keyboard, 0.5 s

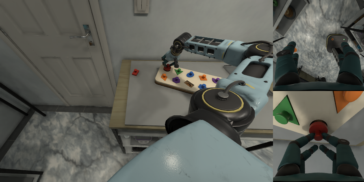R 215 467 625, -6 90 43, -99 0 -14, 12, tips 19 -14 131, 19 14 131, -19 10 129, -19 -9 129. L -533 304 -123, 0 100 0, 73 0 68, 112, tips 19 66 131, 19 -66 131, -19 -66 131, -19 66 131. Base. Head -43 51. Camera 551, 0 78 63, 100 0 0

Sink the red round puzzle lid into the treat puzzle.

R> f12 x12
